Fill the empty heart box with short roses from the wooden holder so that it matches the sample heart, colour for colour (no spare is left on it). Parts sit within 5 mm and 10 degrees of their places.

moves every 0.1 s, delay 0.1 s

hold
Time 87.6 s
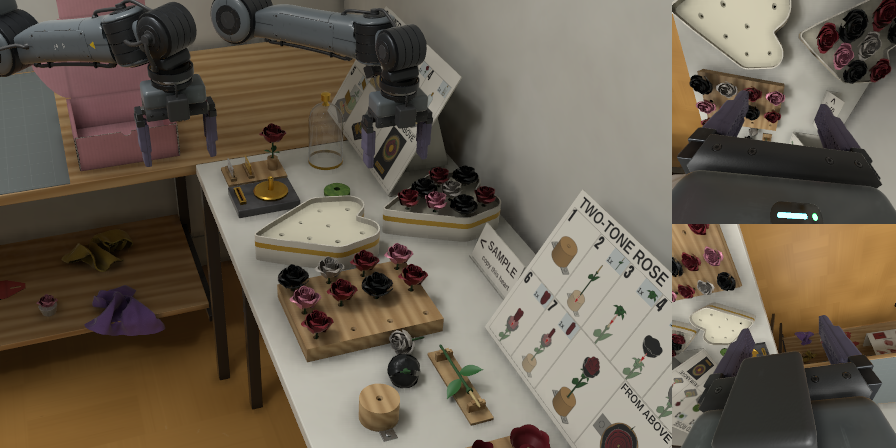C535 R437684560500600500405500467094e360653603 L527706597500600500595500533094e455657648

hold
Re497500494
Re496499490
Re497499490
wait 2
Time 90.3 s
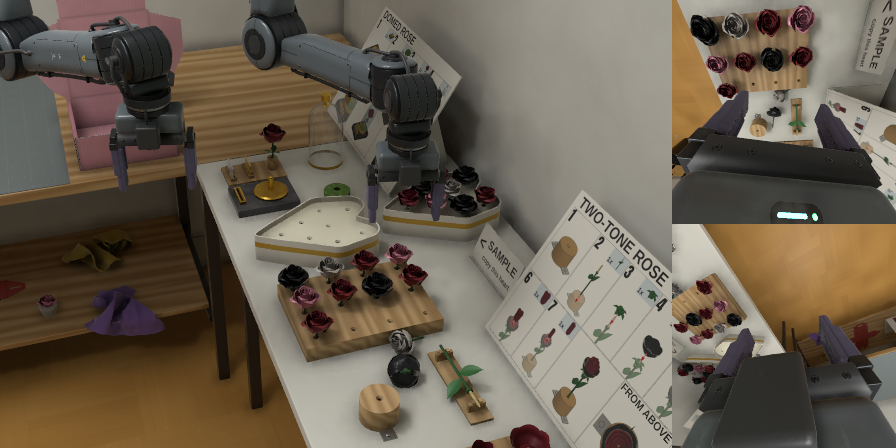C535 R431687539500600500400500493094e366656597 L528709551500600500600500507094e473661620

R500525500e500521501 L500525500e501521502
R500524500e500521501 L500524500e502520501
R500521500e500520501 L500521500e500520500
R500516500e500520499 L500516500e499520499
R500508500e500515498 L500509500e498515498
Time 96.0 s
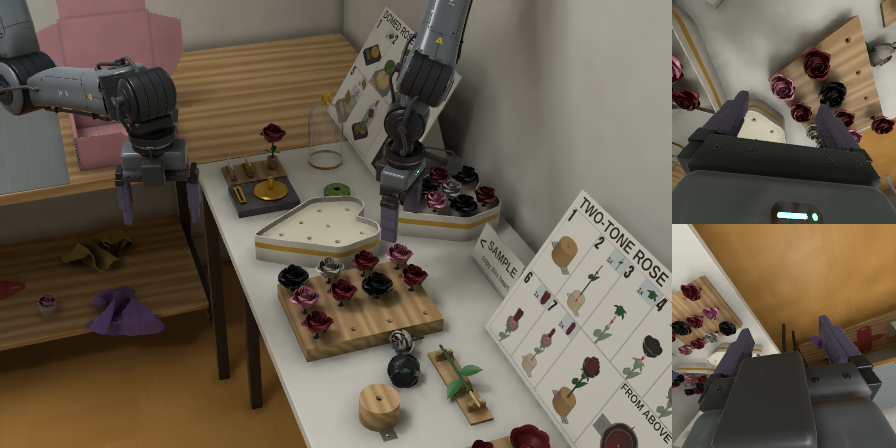C535 R431701539500600500400500493094e366669597 L530734580500600500456500410081e556607622

L500519500
hold
hold
L500500500
hold
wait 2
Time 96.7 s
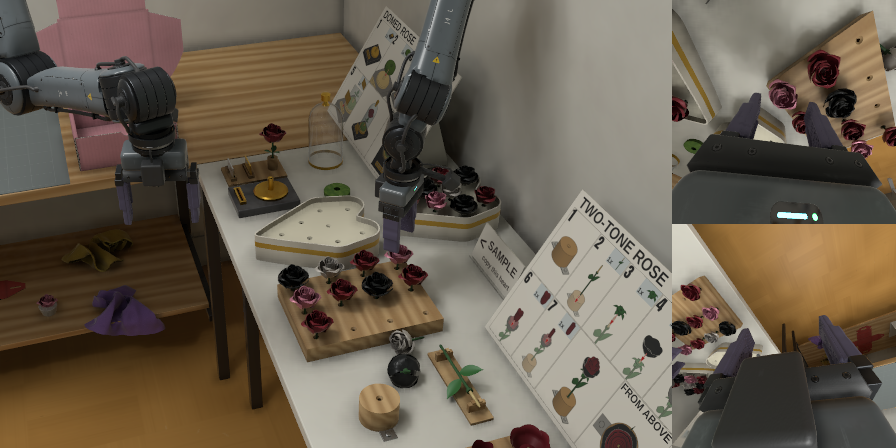C535 R431701539500600500400500493094e366669597 L530739580501600500456500410062e555611620

L500510500
L499520500
L498522500
L499518500500500500472
L501511501
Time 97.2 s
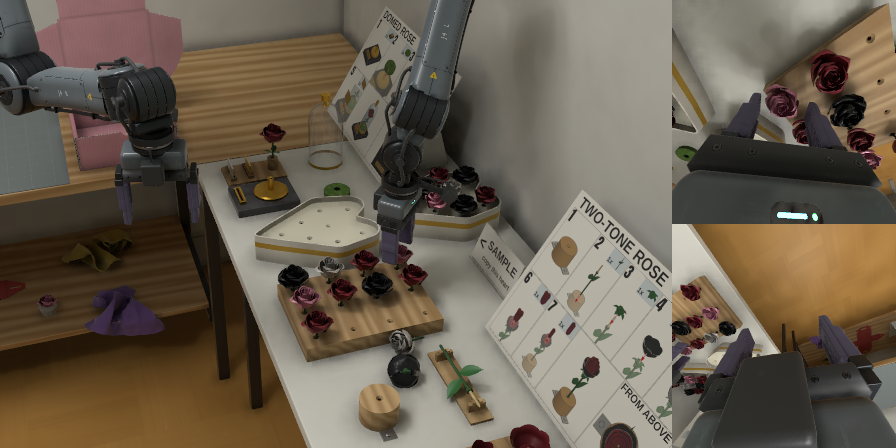C535 R431701539500600500400500493094e366669597 L529747580500600500456500410062e552617617

L501505500
hold
hold
hold
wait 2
L500488500
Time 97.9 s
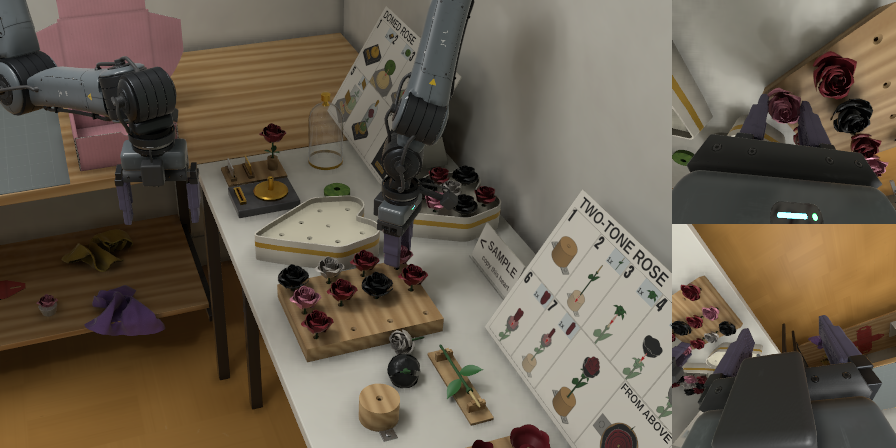C535 R431701539500600500400500493094e366669597 L529749580500600500456500410042e552618617

L500475500500501500500
L500463500500504500500
L497456501500508500500
L489457505500511500500
L479463509500512500500
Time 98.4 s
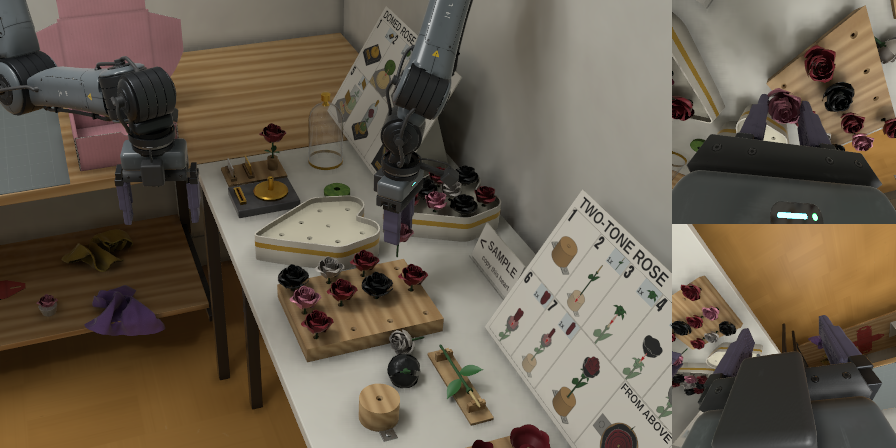C535 R431701539500600500400500493094e366669597 L528731580501600500448500414042e556605624

L467476514501512501500
L459489518501512500500
L455497520500513500500
L454500520500513500500
L455502519500512500500
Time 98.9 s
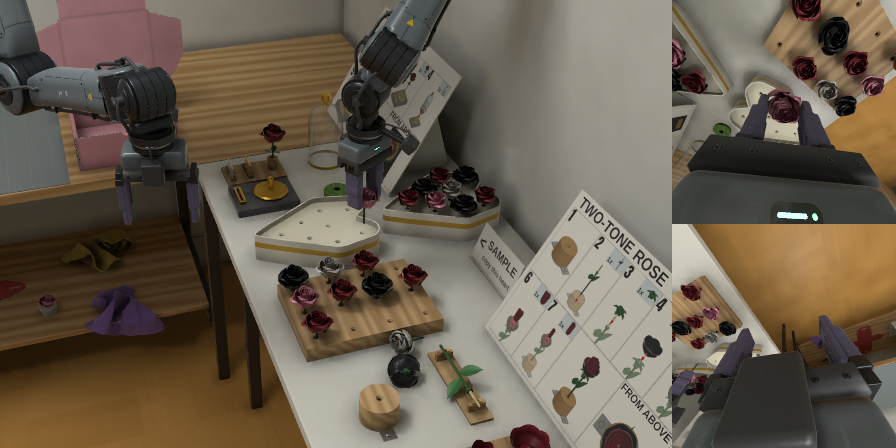C535 R431701539500600500400500493094e366669597 L508722589501600500430500429042e556606623

L456504518500511501500e492522485
L462508517500511501500
L470509513500509500500
L482506508500505500500
hold
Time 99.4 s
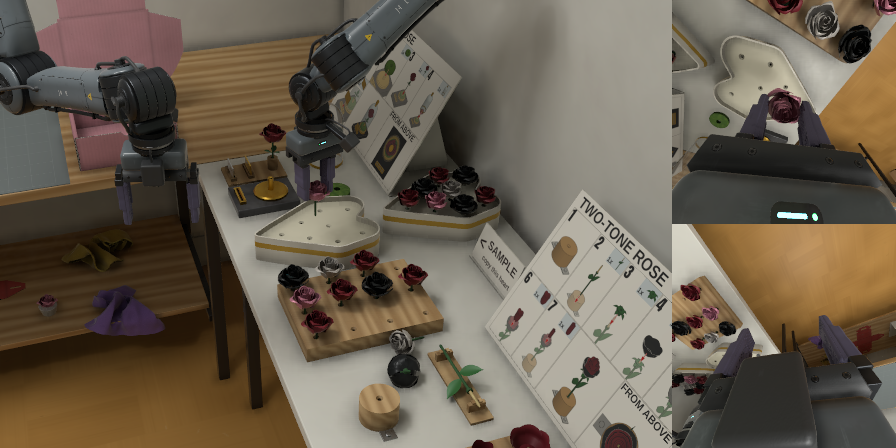C535 R431701539500600500400500493094e366669597 L488725598500600500417500444042e552617617

hold
hold
L500515500501500500500
L501528501502500500500
L500528501
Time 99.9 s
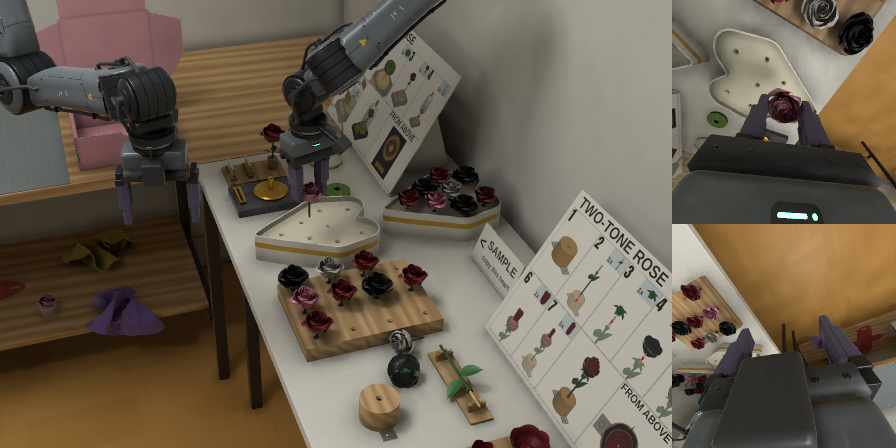C535 R431701539500600500400500493094e366669597 L488730598500600501417501444042e551621616

L500523500
L500520500
L500518500
L500519500
L500519500500500500510
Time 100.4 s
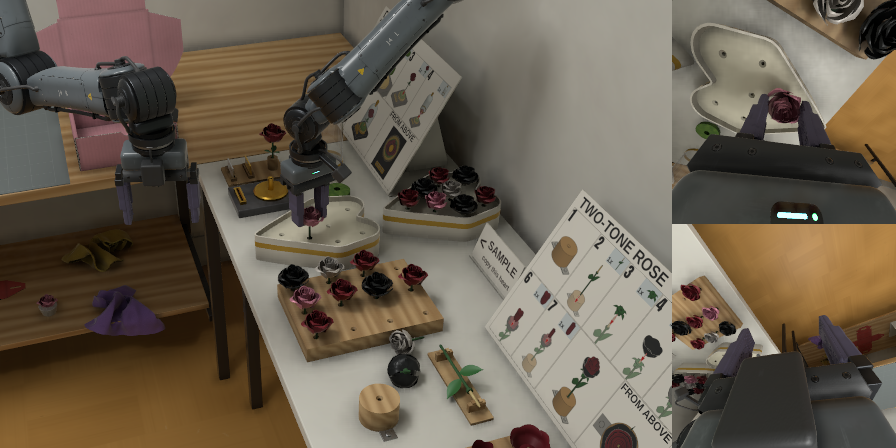C535 R431701539500600500400500493094e366669597 L488742598500600501417501444042e548627615

L500512500500500500506
hold
hold
hold
hold
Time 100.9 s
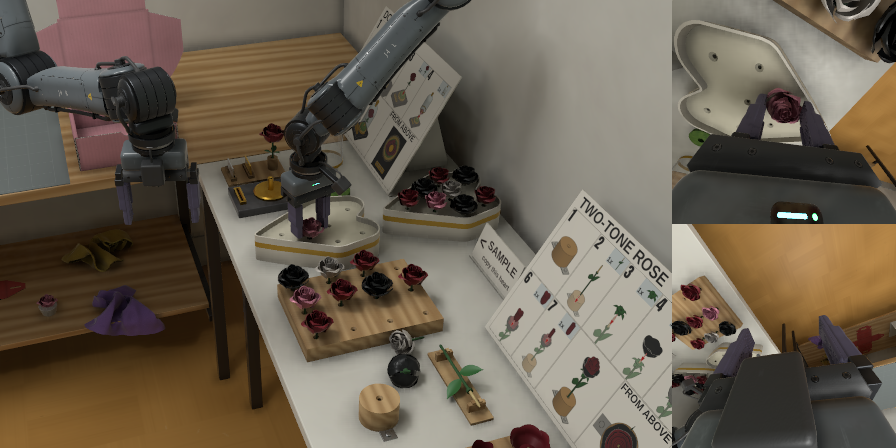C535 R431701539500600500400500493094e366669597 L488746598500600501417501444048e547629615

hold
hold
L500486500
L500471499499500500475
L502459496495502499500
L505455489491505499500
